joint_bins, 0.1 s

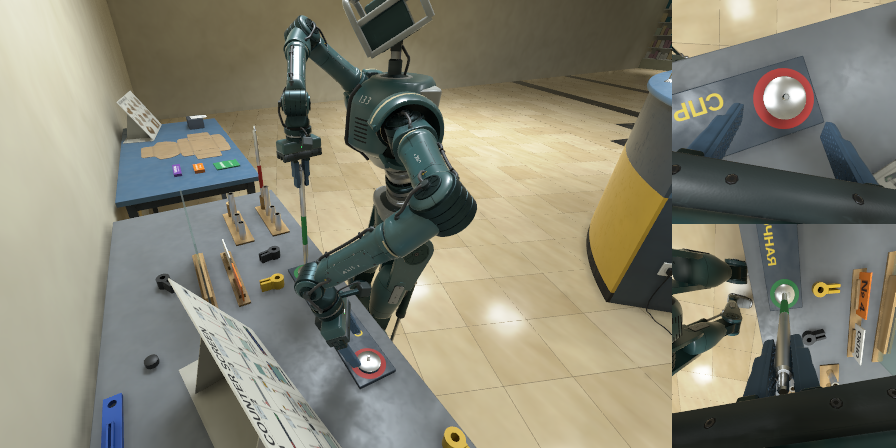R joints 132 -14 -113 94 135 -61 150, 306 134 333, -1 1 -100, 89 45 0, 16. L joints 70 87 -112 103 82 -75 10, 206 485 76, -44 7 -90, 17 99 0, 82. Torso joints 488. Base. Camera 308 999 721, -10 -85 -52, -99 11 0

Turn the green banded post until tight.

128 128 128 127 128 128 128 68 128 128 128 128 128 128 128 190 128 128 128 128
